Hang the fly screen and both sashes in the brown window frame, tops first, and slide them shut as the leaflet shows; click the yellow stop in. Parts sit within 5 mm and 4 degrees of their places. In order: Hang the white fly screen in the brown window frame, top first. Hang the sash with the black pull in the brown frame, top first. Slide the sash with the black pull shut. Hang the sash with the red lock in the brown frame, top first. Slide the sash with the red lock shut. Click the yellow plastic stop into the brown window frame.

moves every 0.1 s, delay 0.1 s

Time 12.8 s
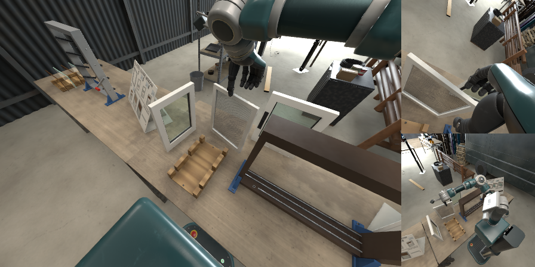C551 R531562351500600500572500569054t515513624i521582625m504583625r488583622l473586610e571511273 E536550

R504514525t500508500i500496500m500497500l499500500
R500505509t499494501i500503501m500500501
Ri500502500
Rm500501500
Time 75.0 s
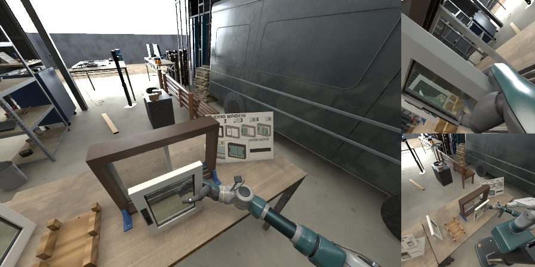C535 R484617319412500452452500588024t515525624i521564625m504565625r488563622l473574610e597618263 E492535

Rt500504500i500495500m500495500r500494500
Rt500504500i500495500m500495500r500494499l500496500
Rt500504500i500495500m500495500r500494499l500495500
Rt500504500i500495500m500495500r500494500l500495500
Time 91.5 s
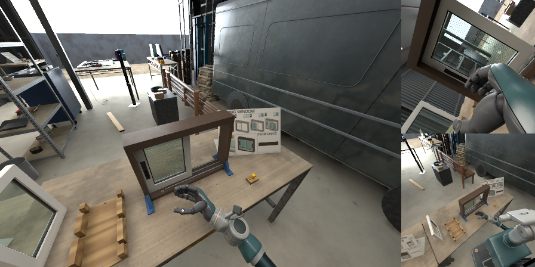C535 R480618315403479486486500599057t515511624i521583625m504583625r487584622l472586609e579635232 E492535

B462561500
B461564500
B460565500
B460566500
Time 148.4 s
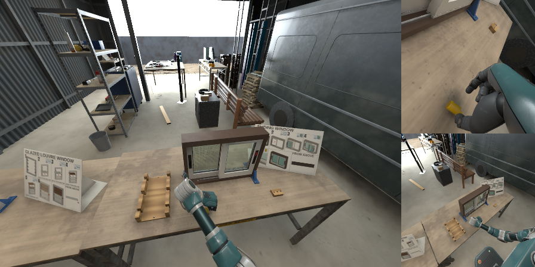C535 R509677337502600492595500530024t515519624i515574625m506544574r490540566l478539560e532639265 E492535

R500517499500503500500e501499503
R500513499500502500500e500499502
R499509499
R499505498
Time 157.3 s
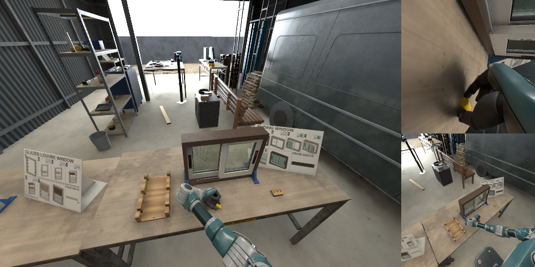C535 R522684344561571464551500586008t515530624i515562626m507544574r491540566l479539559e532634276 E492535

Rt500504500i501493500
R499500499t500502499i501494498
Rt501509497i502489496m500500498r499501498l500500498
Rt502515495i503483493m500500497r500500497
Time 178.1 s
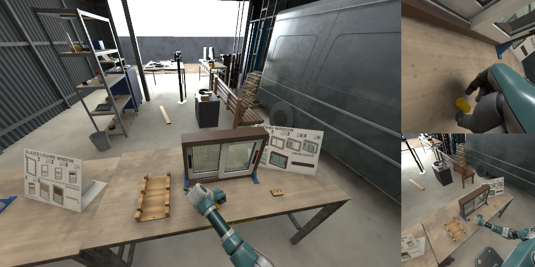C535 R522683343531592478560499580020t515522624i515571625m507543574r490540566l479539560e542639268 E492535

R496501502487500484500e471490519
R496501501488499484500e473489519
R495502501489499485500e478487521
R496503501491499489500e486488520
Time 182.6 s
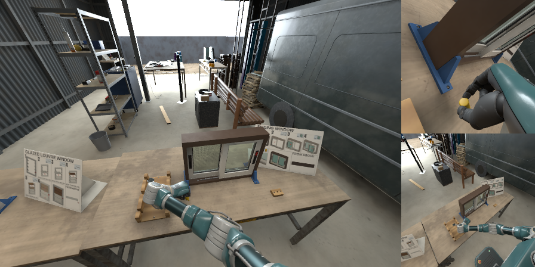C535 R478674351525597505572478566005t516532624i517560625m507545562r490542556l478542551e518623288 E492535

R487487500515504512500e508502501
R492487500515503512500e512505499
R497487500515503512500
R503487501515504512500
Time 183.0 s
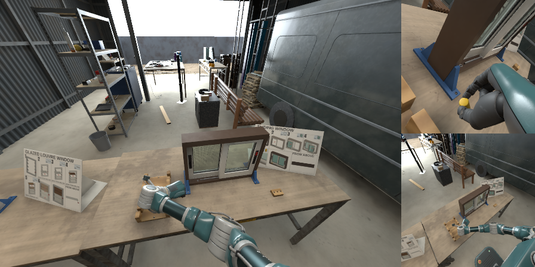C535 R472669352510596524579478557005t516532624i517560625m507545562r490542556l478542551e521624287 E492535

R508488501515505513500e518512489
R514489503514505513500e520515484
R520491504514505513500e522518479
R527493506514505513500e525517478
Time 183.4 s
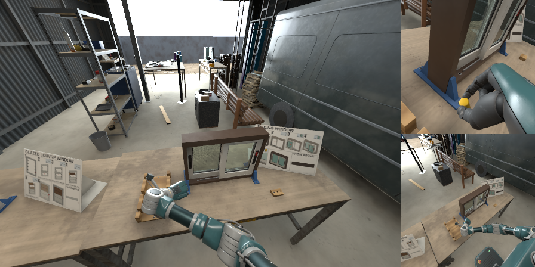C535 R475663355493589545586482547005t516532624i517560625m507545562r490542556l478542551e531631281 E492535

R533495508514505513500
R541498511513506513500
R545502514513506513500
R538505518510505510500
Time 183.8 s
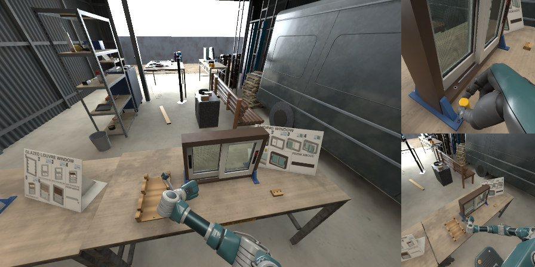C535 R486662359483579560591490539005t516532624i517560625m507545562r490542556l478542551e541635276 E492535

R527507521507504507500
R510508526504502504500e502495511
R499509528e492492517
R494509526
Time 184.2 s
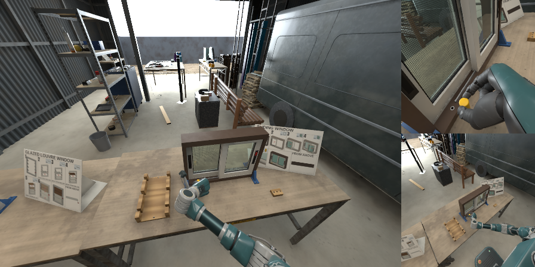C535 R497664369478569569594497533005t516532624i517560625m507545562r490542556l478542551e547634277 E492535

R495509521
R498508512
R499507505
R499505500
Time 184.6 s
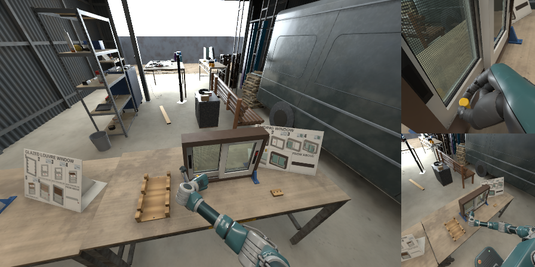C535 R496668377478569569594497534005t516532624i517560625m507545562r490542556l478542551e544633279 E492535

hold
hold
hold
R500501501t504517494r499501499
R501503502
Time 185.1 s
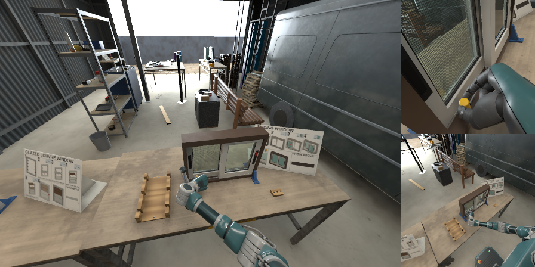C535 R496669377478569569594497534005t516532624i517560625m507545562r490542556l478542551e543633279 E492535

R501504502
R500503501
R500503500
R500503500t501517494
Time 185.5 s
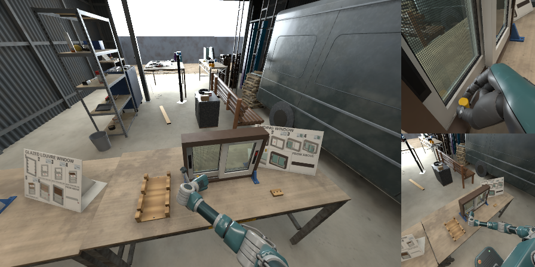C535 R496671378478569569594497534005t518532624i517560625m507545562r489543556l478542551e543633280 E492535

R500504499
R499504499
hold
hold
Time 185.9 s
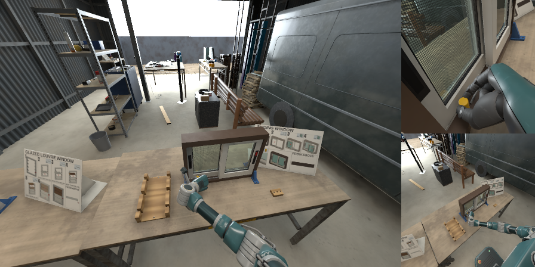C535 R496672378478569569594497534004t518533624i517560625m507545562r489543556l478542551e543633280 E492535

R499498498t499516495
R499494498
hold
R500496499
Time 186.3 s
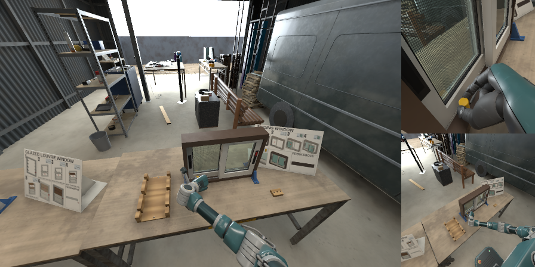C535 R496671378478569569594497534005t517532624i517559625m507545562r489543556l478542551e543633279 E492535

hold
hold
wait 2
R500500498
hold
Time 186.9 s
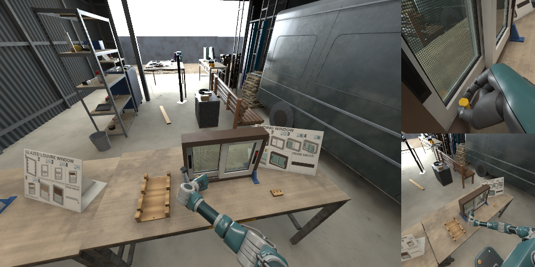C535 R496671378478569569594497534005t516532624i517559625m507545562r489543556l478542551e543633280 E492535

hold
R500499499
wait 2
R499501499
R499503499
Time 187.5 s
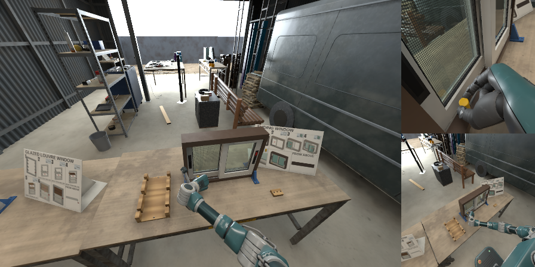C535 R497671378478569569594497534005t516532624i517559625m507545562r489543556l478542551e543633279 E492535

R499504498
R499504498
R499503499
hold
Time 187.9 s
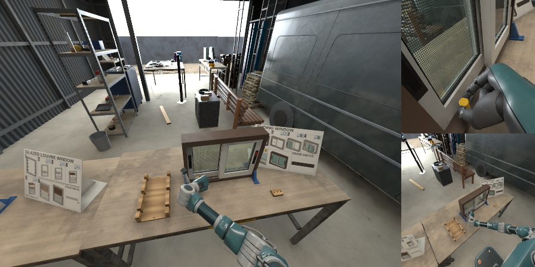C535 R496673378478569569594497534005t516532624i517559625m507545562r489543556l478542551e543633279 E492535

hold
hold
R500502499t502522492i503479492
R500504498t502523491i503478491
R500506498t502524491i502478490
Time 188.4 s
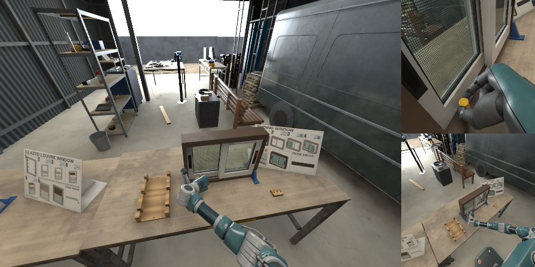C535 R496673378478569569594497534005t516532624i518559625m507545562r489543556l478542551e543633279 E492535

R500506498i499478490
R501507499
R501507499
Re500499502
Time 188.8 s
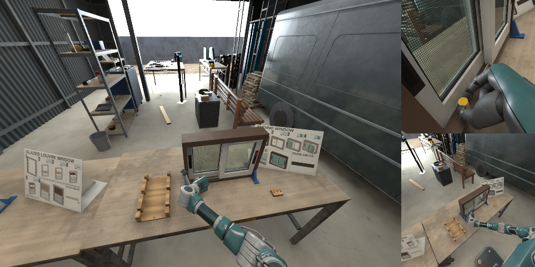C535 R497674378478569569594497534004t517533624i516559625m507545562r489543556l478542551e542633279 E492535

hold
hold
hold
hold
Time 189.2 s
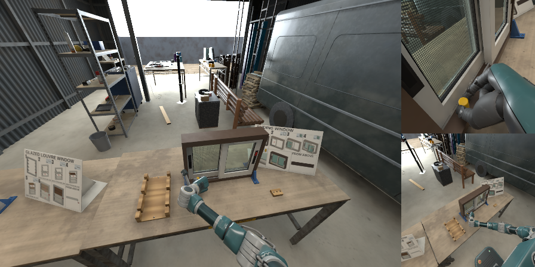C535 R497675378478568569594496534004t518532624i516559625m507545562r489543556l478542551e543633280 E492535

R498507498
hold
R498508498
R498508498
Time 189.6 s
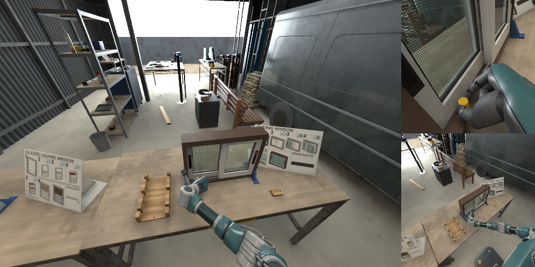C535 R496675379478568570594496534004t519533624i516559625m507545562r489543556l478542551e542633280 E492535

Rt499523491
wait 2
R499504498
R499502498
R499500499
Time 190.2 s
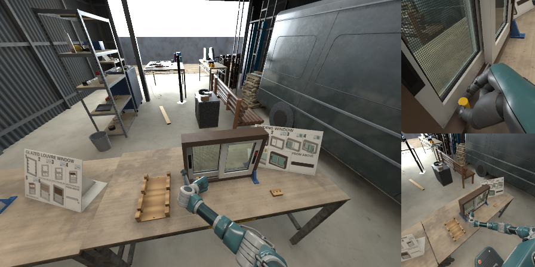C535 R496675378478569569594496534004t518532624i516559625m507545562r489543556l478542551e542633280 E492535

R499498498t498523491
R499497498
R499496498
R499496498
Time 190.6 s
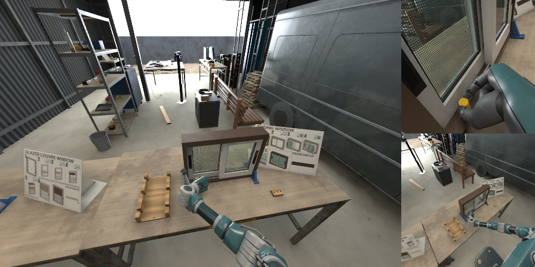C535 R496674378478569569594496534004t516532624i516559625m507545562r489543556l478542551e542633279 E492535

R499495498
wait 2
R499497499t500518494i503483494
R499498498t500506498i501494498
R500495495t500499500i500501500
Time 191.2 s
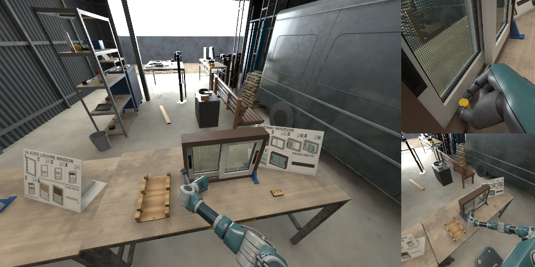C535 R496674377478570568594497533005t516532624i516559625m507545562r489543556l478542551e542633279 E492535

R502491490t500499500i500501500
R505486485t500498500i500501500
R507484480t500497500i500502500m500500501r500500501
R509482476t500492500i500509500m500500502r500499502l500499501e520505489
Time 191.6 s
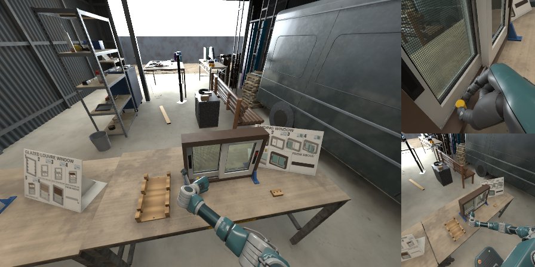C535 R497671375478569569594497534007t516531624i516561625m507545562r489543556l478542551e545634277 E492535

R512481471t500491500i500511500m500498507r500498506l501498505e519508482
R514479469i499509500m500499505r500499504l500498504e516510475
R514479468m499498508r501497505l501498504
R513480471m499500506r501498504l501499505
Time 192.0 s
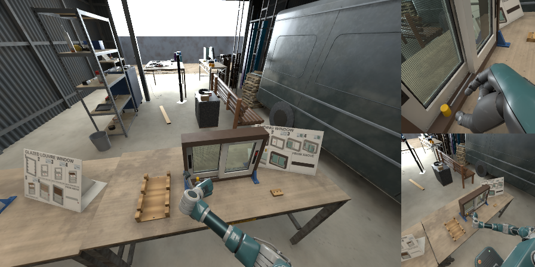C535 R502663364478569568594497534020t515522624i516571625m507544568r490541560l478540554e552637270 E492535

R511484475l501500504
R507490485r500500502
R502496493
Rm500500501r500501501l500500501
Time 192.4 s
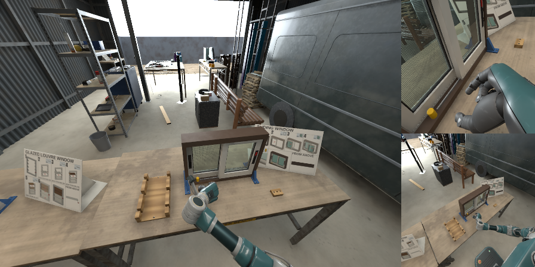C535 R507657355478569569594497534022t515521624i515573625m506543573r491539564l479539559e558638264 E492535

hold
Rr500501501
hold
hold
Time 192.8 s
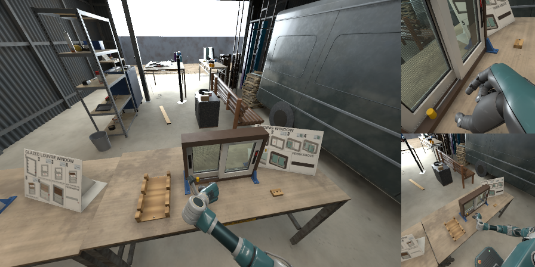C535 R507657355478569569594497533022t515521624i515573625m506543574r491540565l479539560e558638263 E492535

hold
hold
hold
hold
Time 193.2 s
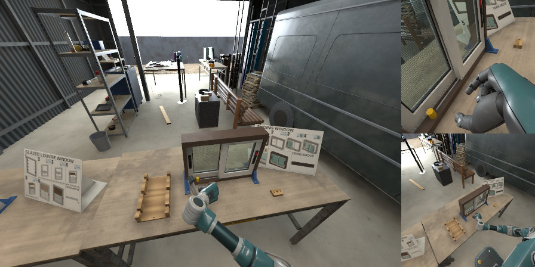C535 R507657355478569569594497533022t515521624i515573625m506543574r491540566l479539560e558638263 E492535

hold
